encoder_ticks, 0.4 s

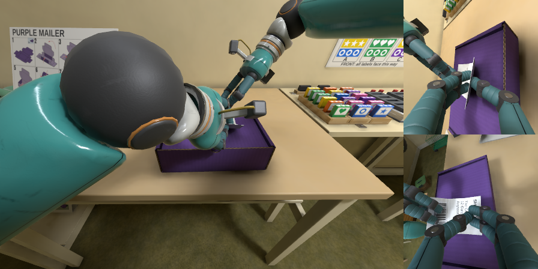R joints 74 31 -54 48 109 -85 28, 538 -60 868, -29 60 -75, 94 3 -34, 0, tips 0 -4 144, 12 4 146, -12 4 146. L joints 34 18 -47 117 0 -72 56, 455 -47 866, 70 -40 -58, -65 -3 -76, 0, tips 0 6 144, 12 -4 146, -12 -6 145. Torso joints 477. Base. Head 0 38. Camera 194 0 1043, 79 0 -62, 0 -100 0
2888,2402,1433,2591,3293,1080,2371,0,0,-4,144,12,4,146,-12,4,146,2431,2249,1514,3384,2052,1232,2689,0,0,6,144,12,-4,146,-12,-6,145,477,0,0,2048,2048,2480

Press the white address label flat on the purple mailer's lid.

2881,2397,1434,2593,3292,1090,2374,0,0,-4,144,12,4,146,-12,3,146,2431,2249,1514,3384,2053,1232,2689,0,0,-20,127,12,21,131,-12,14,134,477,0,0,2048,2048,2480
